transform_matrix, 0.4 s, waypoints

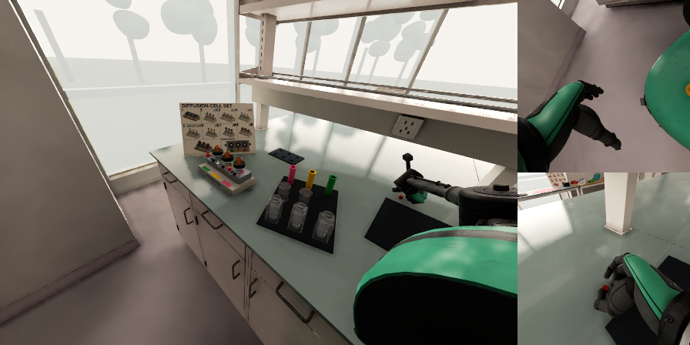R 278 -928 880, 46 -45 -77, -70 -71 0, 12, tips 18 28 106, 17 67 108, 6 43 75, -10 40 66, -21 39 60. L 131 312 419, -13 16 -98, -99 7 14, 96, tips 15 12 123, 21 -106 124, 4 -106 125, -13 -107 122, -28 -104 102. Base. Head -32 28. Camera 123 -48 1338, 70 -47 -55, -53 -85 5
right matrix: 0.544 -0.701 0.460 0.278 -0.539 -0.713 -0.449 -0.928 0.643 -0.004 -0.766 0.880; gripper: 0.012; thumb: 0.018 0.028 0.106; index: 0.017 0.067 0.108; middle: 0.006 0.043 0.075; ring: -0.010 0.040 0.066; little: -0.021 0.039 0.060
left matrix: -0.087 -0.988 -0.131 0.131 -0.985 0.066 0.161 0.312 -0.151 0.143 -0.978 0.419; gripper: 0.096; thumb: 0.015 0.012 0.123; index: 0.021 -0.106 0.124; middle: 0.004 -0.106 0.125; ring: -0.013 -0.107 0.122; little: -0.028 -0.104 0.102
base: 0.000 0.000 0.000
head: -0.558 0.490

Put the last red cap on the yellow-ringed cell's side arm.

right matrix: 0.544 -0.701 0.461 0.276 -0.540 -0.713 -0.447 -0.930 0.642 -0.006 -0.767 0.859; little: -0.021 0.040 0.059
